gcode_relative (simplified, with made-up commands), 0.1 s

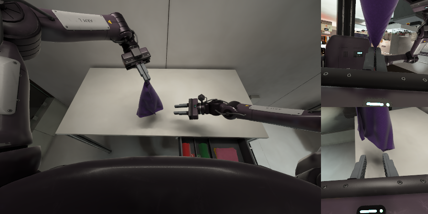R 453 -94 1083, 15 92 -35, 99 -16 0, 34. L 470 56 1314, -80 -47 -37, 50 -86 0, 2. Base. Head 0 58. Camera 126 -2 1642, 53 0 -85, 0 -100 0

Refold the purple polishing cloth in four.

T1 G91 G1 X-5.9 Y7.4 Z0.3 A0.8 B-0.1 C-2.7 S34.2
T2 G91 G1 X0.0 Y0.0 Z0.0 A0.0 B0.0 C0.0 S3.3
